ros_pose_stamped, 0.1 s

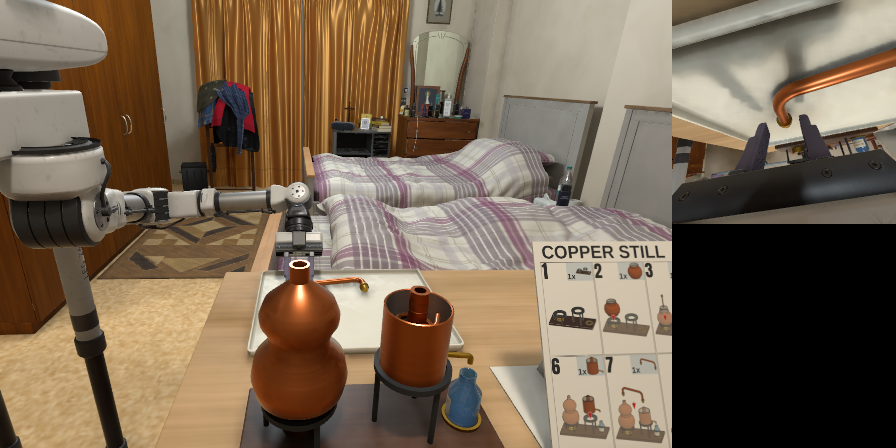R 574 239 36, 8 -69 -72, 99 12 0, 40. Base. Camera 667 -556 477, -1 94 -34, 100 3 3
pose: {position: {x: 0.5742, y: 0.2393, z: 0.0358}, orientation: {x: 0.616, y: 0.694, z: -0.247, w: 0.279}}
gripper: {position: 0.0398}
base: {forward: 0.0000, left: 0.0000, turn_left: 0.000}

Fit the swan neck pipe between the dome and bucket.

pose: {position: {x: 0.5742, y: 0.2393, z: 0.0251}, orientation: {x: 0.616, y: 0.694, z: -0.247, w: 0.279}}
